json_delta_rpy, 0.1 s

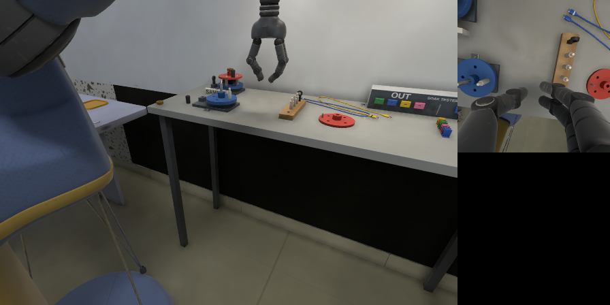R 731 -133 984, 4 0 -100, 35 -94 1, 20, tips 0 -22 177, 15 20 178, -15 20 178. Base. Camera 34 -637 1152, 62 62 -48, 70 -71 -2

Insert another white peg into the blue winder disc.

{"arm": {"position": {"x": 6.7, "y": -12.8, "z": -2.2}, "rotation": {"roll": 0.1, "pitch": 0.5, "yaw": -4.2}}}
